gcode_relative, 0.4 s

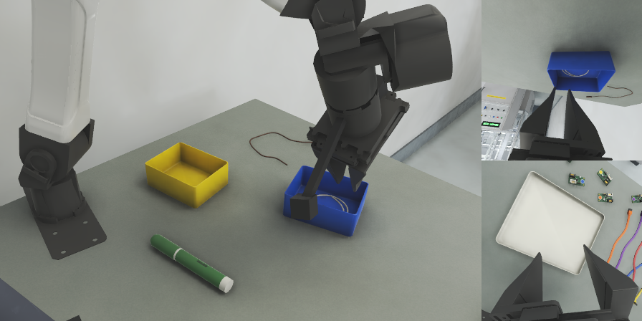R 333 -301 108, 44 10 -89, 69 -67 27, 75. L 377 64 69, 54 14 -83, -24 97 1, 22. Camera 3 -224 394, 48 68 -55, 83 -56 2

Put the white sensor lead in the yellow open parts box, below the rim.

T2 G91 G1 X9.1 Y4.2 Z-39.3 A-0.3 B0.3 C-0.4 S22.0
